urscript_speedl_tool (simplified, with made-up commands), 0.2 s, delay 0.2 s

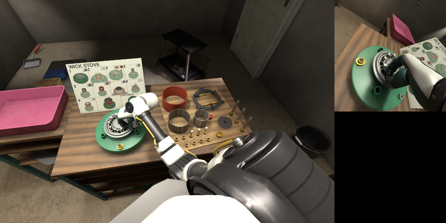R -205 661 434, -10 100 2, -98 -10 18, 8, tips 15 35 124, 24 61 125, 6 56 125, -10 43 56, -22 41 51. Base. Head -39 52. Camera 775, 0 79 62, 100 0 0

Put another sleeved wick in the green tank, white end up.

speedl(in_tool([-0.001, 0.000, -0.017, 0.00, 0.00, 0.00]), a=5)
rq_move(211)
set_thumb([0.000, 0.000, 0.000])
set_index([-0.006, -0.005, -0.001])
set_middle([0.000, -0.006, -0.004])
set_ring([0.000, -0.007, 0.023])
set_little([0.001, -0.006, 0.004])
set_base([0.000, 0.000, 0.00])
set_head([0.00, 0.00])
